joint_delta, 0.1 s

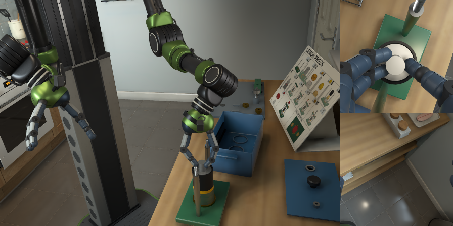R joints 34 -11 135 41 -105 53, 455 -356 333, 67 -24 -71, 1 -95 32, 126, tips 0 -75 146, 12 74 147, -12 74 147. L joints -18 27 63 44 -91 52, 612 -56 159, 29 -27 -92, -74 -68 -3, 14, tips 0 17 145, 12 -14 146, -12 -15 147. Torso joints 828. Base. Camera 1102 -579 707, -67 58 -47, 69 72 -9

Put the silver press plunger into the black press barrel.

Ri500500500m500500500 L500500501500500500503t500503500i500498500m500498500 B500500500
